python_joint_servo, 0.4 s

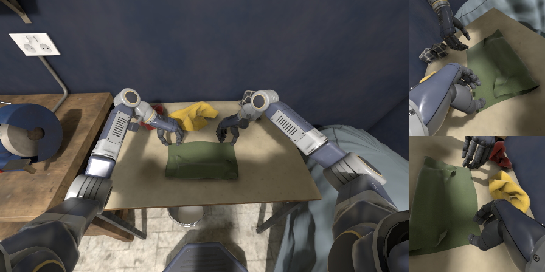R joints 38 63 -73 76 78 -75 -23, 531 -124 859, -20 -3 -98, 54 83 -14, 30, tips 15 24 124, 21 69 125, 4 70 125, -13 70 121, -28 72 109. L joints 19 51 -34 61 67 -98 -64, 534 108 859, -13 -5 -99, -7 100 -4, 30, tips 15 -24 124, 21 -69 125, 4 -69 125, -13 -70 122, -28 -72 109. Torso joints 545. Base. Head -3 50. Camera 111 -5 1402, 64 -3 -77, -5 -100 0
right.servo_j([0.664, 1.093, -1.267, 1.323, 1.365, -1.306, -0.410])
right.gripper.move(0.030)
right.move_thumb(0.015, 0.024, 0.124)
right.move_index(0.021, 0.069, 0.125)
right.move_middle(0.004, 0.070, 0.125)
right.move_ring(-0.013, 0.070, 0.121)
right.move_little(-0.028, 0.072, 0.109)
left.servo_j([0.337, 0.891, -0.588, 1.065, 1.162, -1.713, -1.121])
left.gripper.move(0.030)
left.move_thumb(0.015, -0.024, 0.124)
left.move_index(0.021, -0.069, 0.125)
left.move_middle(0.004, -0.069, 0.125)
left.move_ring(-0.013, -0.070, 0.122)
left.move_little(-0.028, -0.072, 0.109)
torso.move(0.545)
base.move(0.000, 0.000, 0.000)
head.move(-0.054, 0.872)

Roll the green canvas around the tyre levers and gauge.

right.servo_j([0.640, 1.092, -1.231, 1.221, 1.483, -1.326, -0.775])
right.move_thumb(0.015, 0.025, 0.124)
right.move_middle(0.004, 0.069, 0.125)
right.move_ring(-0.013, 0.069, 0.121)
right.move_little(-0.027, 0.071, 0.109)
left.servo_j([0.330, 0.899, -0.593, 1.048, 1.152, -1.680, -1.184])
